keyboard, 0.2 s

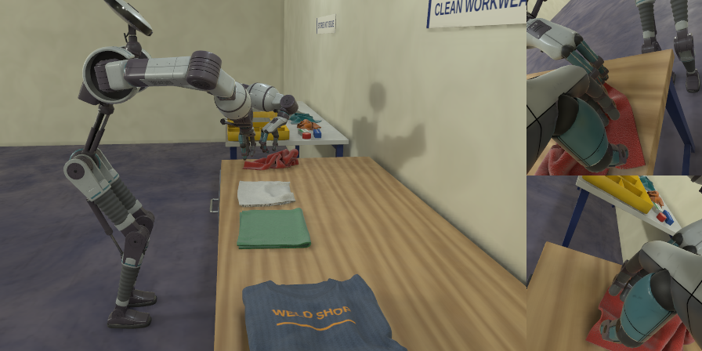R -84 551 2192, 0 100 4, 28 -4 96, 42, tips 21 27 153, 30 89 154, 6 90 154. L 31 551 2317, -3 100 -2, 72 3 70, 42, tips 21 -27 153, 30 -89 155, 6 -89 154. Base. Camera 1417, 0 29 96, 100 0 0

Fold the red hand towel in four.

R> d1 f10 s1 L> f11
